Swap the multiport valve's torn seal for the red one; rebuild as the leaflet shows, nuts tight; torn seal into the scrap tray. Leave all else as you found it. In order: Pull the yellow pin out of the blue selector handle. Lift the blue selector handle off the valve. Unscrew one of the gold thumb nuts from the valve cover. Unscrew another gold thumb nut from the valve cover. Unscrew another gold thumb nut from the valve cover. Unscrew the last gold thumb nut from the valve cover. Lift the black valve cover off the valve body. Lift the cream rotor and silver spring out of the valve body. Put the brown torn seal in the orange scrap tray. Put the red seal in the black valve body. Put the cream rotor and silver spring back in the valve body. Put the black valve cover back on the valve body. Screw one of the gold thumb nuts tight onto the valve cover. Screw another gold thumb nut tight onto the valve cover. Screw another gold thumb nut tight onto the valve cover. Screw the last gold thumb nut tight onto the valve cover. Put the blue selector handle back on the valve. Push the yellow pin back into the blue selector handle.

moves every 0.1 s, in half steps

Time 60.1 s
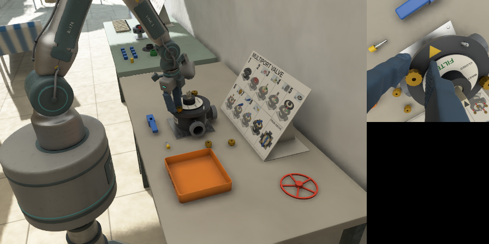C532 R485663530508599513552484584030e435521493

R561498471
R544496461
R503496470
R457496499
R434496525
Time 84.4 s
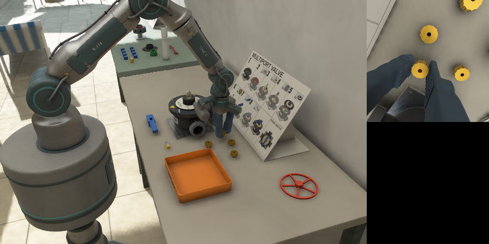C532 R527688509500600500418500443025e469549491

R498524499
R497514500500500500510
hold
hold
hold
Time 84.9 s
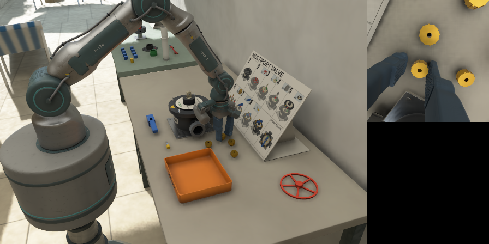C532 R527691510500600500418500443035e471552491

hold
hold
R495484497
R493470495500502500529
R491450499500506500500
R488438506500514500500
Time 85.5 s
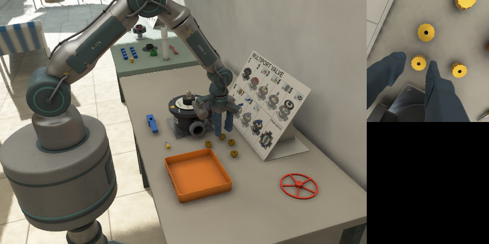C532 R526684509500600500416500445046e468547490

R482422519500528500500
R475410529500542500500
R469404536500550500500
R465406540500556500500
R459416550500570500500
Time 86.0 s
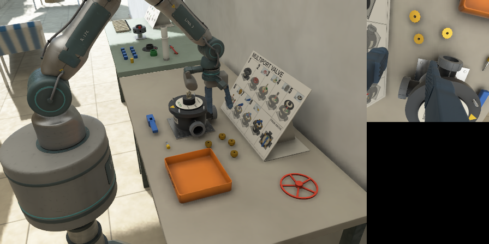C532 R519663517501600500402501480064e454533491

R451428559500586500500
R442440567502598502500
R439450571502606502500
R438466571500608500500
R440482569500604500500
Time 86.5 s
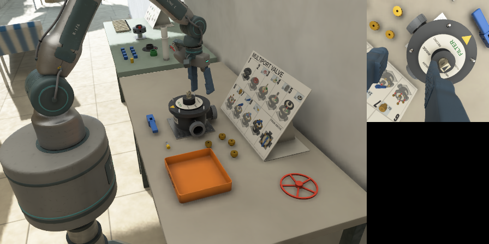C532 R504648535501600499424501565064e440525496

R448498559503590500500
R459510547503572500500
R472526528502546501500
R486540513502524501500
R495546502502510501500
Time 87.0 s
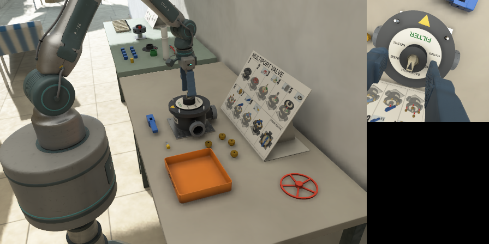C532 R495653546500600499471501596064e438527502

R498544499
R497536495
R497526495
R500514494
R500506492500500500460
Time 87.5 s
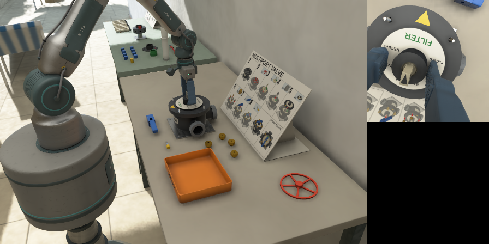C532 R495663546500600500472500596064e442530505

R500500492500500500460
R499498496500500500460
R499496498500500500460
R499496498500500500490
R499496498501500498490
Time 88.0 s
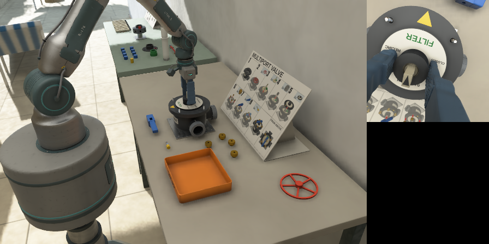C532 R495663545500600500472500596051e443530505

R499496498501500498490
hold
R499498498500500500500
hold
hold
R498480499
